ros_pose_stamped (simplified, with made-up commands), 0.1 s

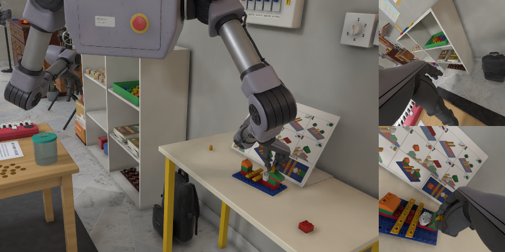R 204 -476 89, 3 -4 -100, 59 -81 5, 11, tips 15 34 123, 22 59 125, 5 60 125, -12 43 56, -28 40 51. L 487 386 219, 0 0 -100, -100 0 0, 96, tips 15 12 123, 26 -105 124, 5 -106 125, -16 -106 122, -40 -102 103. Base. Camera -952 -258 647, 94 8 -34, 10 -99 5
right_pose: {position: {x: 0.2036, y: -0.4762, z: 0.0891}, orientation: {x: 0.950, y: 0.311, z: 0.007, w: 0.022}}
right_gripper: {position: 0.0110}
right_thumb: {thumb_x: 0.0151, thumb_y: 0.0339, thumb_z: 0.1234}
right_index: {index_x: 0.0215, index_y: 0.0593, index_z: 0.1251}
right_middle: {middle_x: 0.0050, middle_y: 0.0604, middle_z: 0.1246}
right_ring: {ring_x: -0.0118, ring_y: 0.0429, ring_z: 0.0560}
right_little: {little_x: -0.0278, little_y: 0.0402, little_z: 0.0507}
left_pose: {position: {x: 0.4870, y: 0.3861, z: 0.2186}, orientation: {x: -0.707, y: 0.707, z: 0.000, w: 0.000}}
left_gripper: {position: 0.0960}
left_thumb: {thumb_x: 0.0150, thumb_y: 0.0120, thumb_z: 0.1231}
left_index: {index_x: 0.0259, index_y: -0.1054, index_z: 0.1244}
left_middle: {middle_x: 0.0050, middle_y: -0.1062, middle_z: 0.1253}
left_ring: {ring_x: -0.0161, ring_y: -0.1063, ring_z: 0.1217}
left_little: {little_x: -0.0397, little_y: -0.1020, little_z: 0.1032}
base: {forward: 0.0000, left: 0.0000, turn_left: 0.000}

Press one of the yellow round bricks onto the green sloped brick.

right_pose: {position: {x: 0.2036, y: -0.4762, z: 0.0921}, orientation: {x: 0.950, y: 0.311, z: 0.008, w: 0.022}}
right_gripper: {position: 0.0150}
right_thumb: {thumb_x: 0.0151, thumb_y: 0.0309, thumb_z: 0.1234}
right_index: {index_x: 0.0215, index_y: 0.0623, index_z: 0.1251}
right_middle: {middle_x: 0.0050, middle_y: 0.0634, middle_z: 0.1246}
right_ring: {ring_x: -0.0117, ring_y: 0.0430, ring_z: 0.0560}
right_little: {little_x: -0.0273, little_y: 0.0394, little_z: 0.0514}
left_pose: {position: {x: 0.4870, y: 0.3862, z: 0.2187}, orientation: {x: -0.707, y: 0.707, z: 0.000, w: 0.000}}
base: {forward: -0.0001, left: 0.0001, turn_left: 0.000}
